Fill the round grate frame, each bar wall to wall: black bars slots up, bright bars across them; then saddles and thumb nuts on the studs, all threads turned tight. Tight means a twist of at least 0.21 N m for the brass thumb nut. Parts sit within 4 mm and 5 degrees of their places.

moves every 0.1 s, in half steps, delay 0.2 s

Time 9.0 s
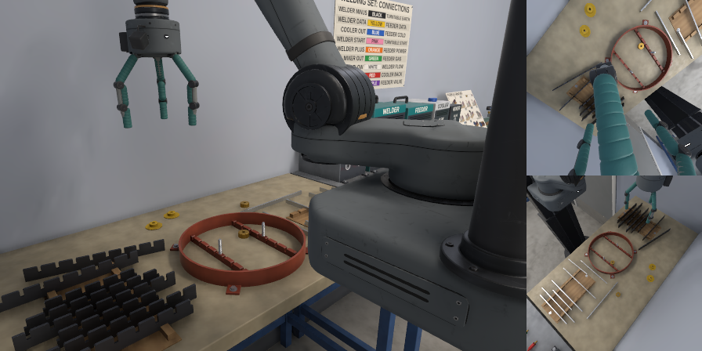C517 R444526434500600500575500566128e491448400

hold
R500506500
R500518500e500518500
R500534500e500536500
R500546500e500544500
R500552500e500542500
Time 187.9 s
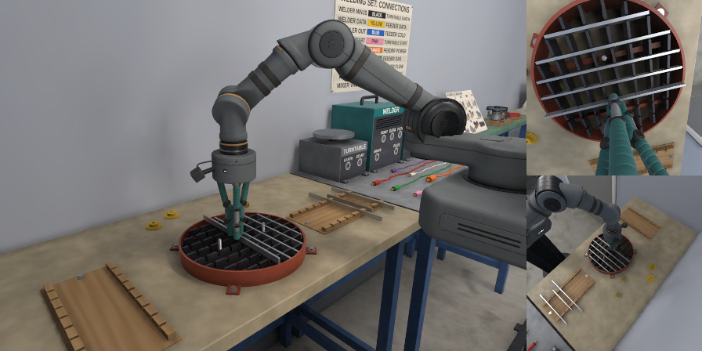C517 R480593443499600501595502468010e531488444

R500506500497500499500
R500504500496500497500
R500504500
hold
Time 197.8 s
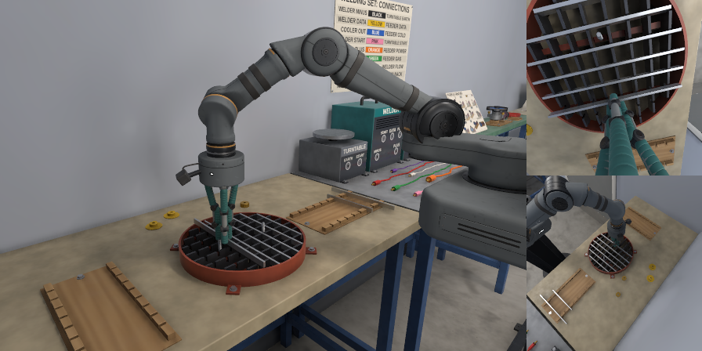C517 R474593437499600502595502468010e527492440

R499504498
R500504500497500499500
R500504500496500497500
R500504500
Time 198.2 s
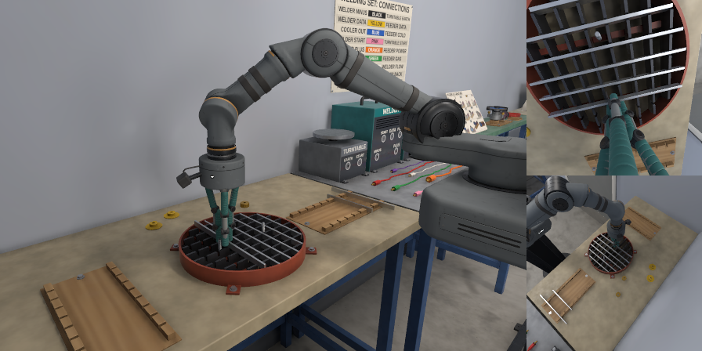C517 R474594437499600502595502468010e527492440

hold
hold
R500498500
hold
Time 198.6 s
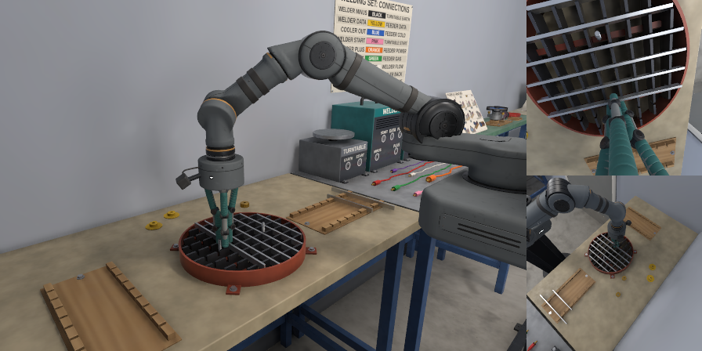C517 R474595437500600500595500468010e526493440

R500500500500500500510
hold
hold
hold
hold
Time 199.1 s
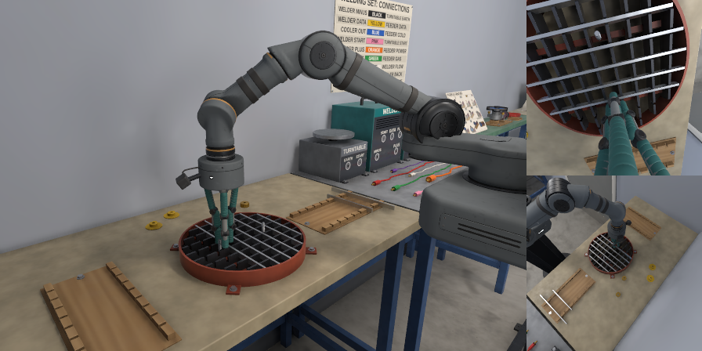C517 R474595437500600500595500468020e526493440

hold
R504478503
R511456508500500500507
R535456528
R560468549
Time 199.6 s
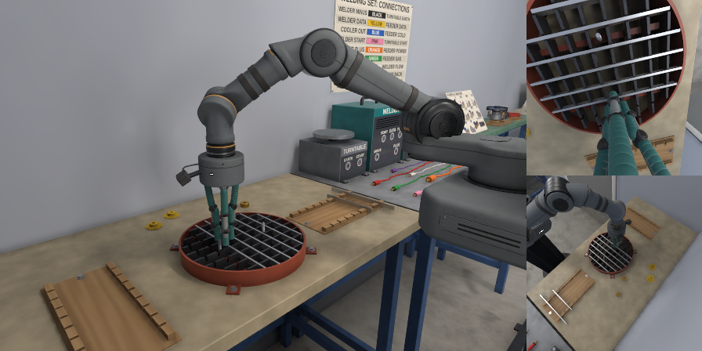C517 R474591437500600500595500468021e526492440

R577482561
R581494564
R582500563
R582500563
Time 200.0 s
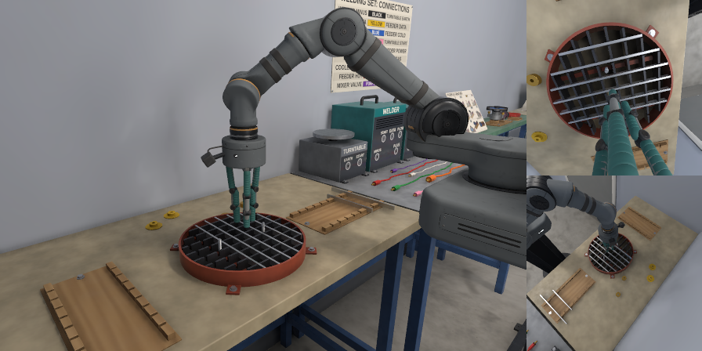C517 R488586448499600500595501468028e537482447

R583500565
R581500566
R581500566e560484543
R581500564
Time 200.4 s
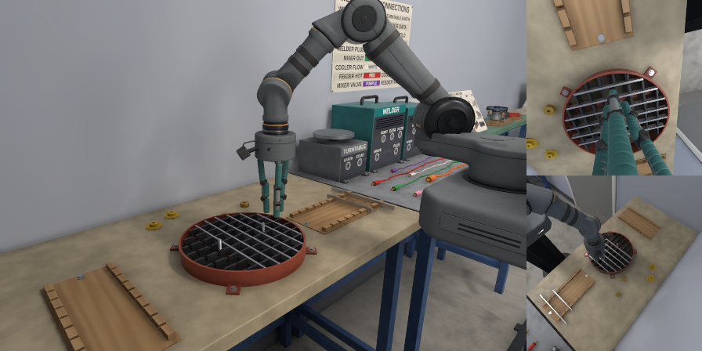C517 R504586461499600500595501468028e551475457

R583500565
R583500565
R581500564
R581500564
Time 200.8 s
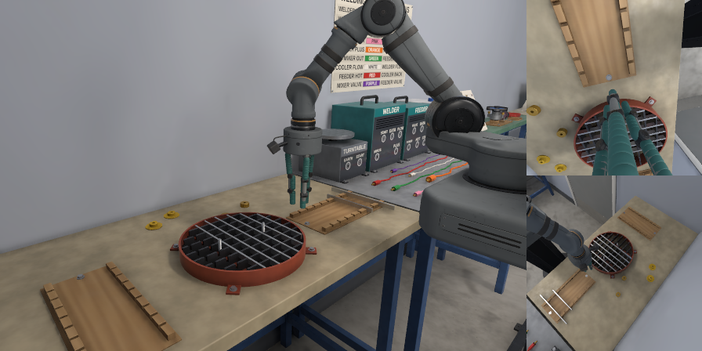C517 R525586477499600500595501468028e564471466

R583500565
R583500565
R581500566
R581500564
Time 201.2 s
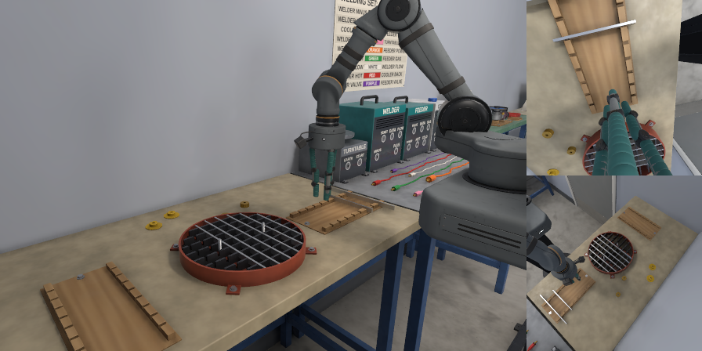C517 R543586492499600500595501468028e577468474

R581500564
R583500565
R583500565499502498500
R581502564
